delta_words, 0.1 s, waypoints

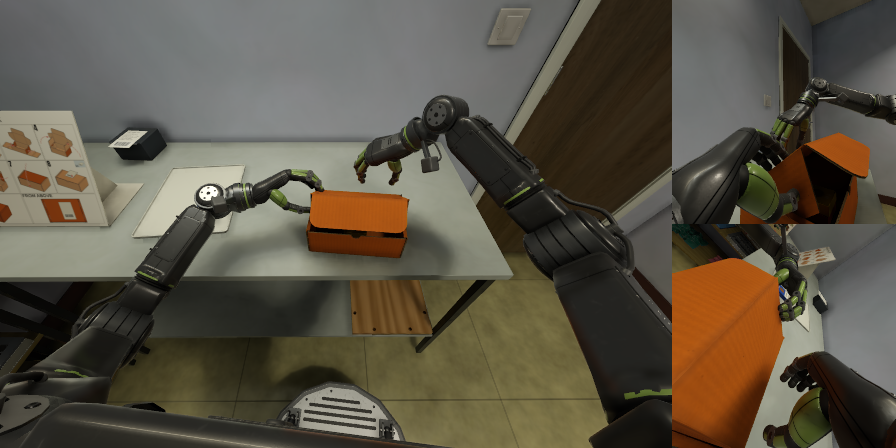R 108 398 505, 4 97 24, -98 -1 19, 60, tips 15 9 124, 21 84 125, 3 84 125, -12 84 122, -27 87 109. L -57 400 426, 86 50 -13, -47 64 -62, 41, tips 15 -23 124, 21 -79 125, 4 -80 125, -12 -78 121, -28 -77 109. Base. Head 6 49. Camera 1348, 0 75 66, 100 0 0

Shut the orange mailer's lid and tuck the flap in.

R left 16 down 7 away 2 cw 1 tipleft 1 open 1t500500500i500501500m500500500r500500500l500500499 L down 2 tipaway 0 close 15t501497500i500505500m500502500r500501500l500501500 B500500500
